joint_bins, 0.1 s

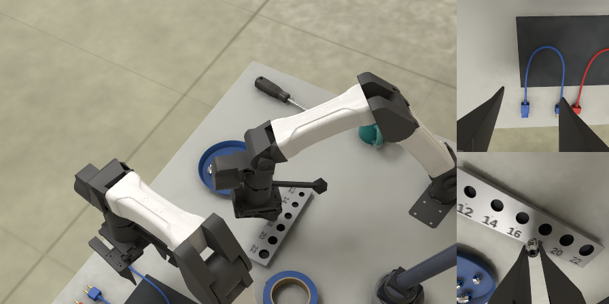R joints 51 35 77 64 90 0, 312 9 41, 6 7 -100, -77 63 0, 17. L joints 2 26 73 82 92 -3, 398 298 119, -2 3 -100, 8 100 3, 75. Camera -162 613 1282, 43 -43 -80, -76 -65 -6

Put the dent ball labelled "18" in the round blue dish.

123 128 123 130 128 123 49 128 128 128 128 128 128 255
